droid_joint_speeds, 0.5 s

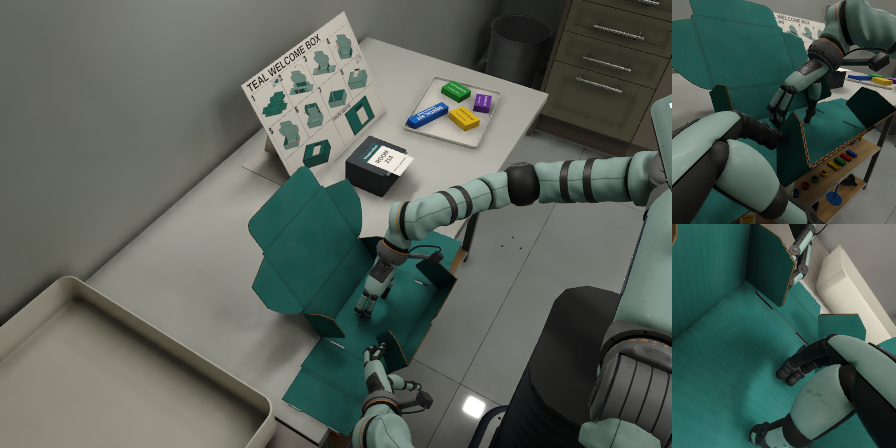R joints 66 17 -53 78 86 -73 0, 501 96 860, 5 0 -100, 17 99 1, 49, tips 11 7 104, 17 67 105, 4 71 105. L joints 3 53 -4 115 118 -60 19, 391 214 888, -21 -76 -61, -94 34 -10, 81, tips 12 10 103, 18 -88 105, 3 -90 105. Torso joints 232. Base. Camera 215 733 1860, 35 -58 -73, -86 -51 0

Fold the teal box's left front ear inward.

[0.00, 0.00, 0.00, 0.00, 0.00, 0.00, 0.00, 0.39, 0.000, 0.000, 0.000, 0.000, 0.000, 0.000, 0.000, 0.000, 0.000, 0.00, 0.06, 0.22, -0.30, 0.51, -0.16, -0.12, 0.01, 0.000, 0.000, 0.000, 0.000, 0.003, 0.000, 0.000, 0.000, 0.000, 0.000, 0.000, 0.000, 0.000]
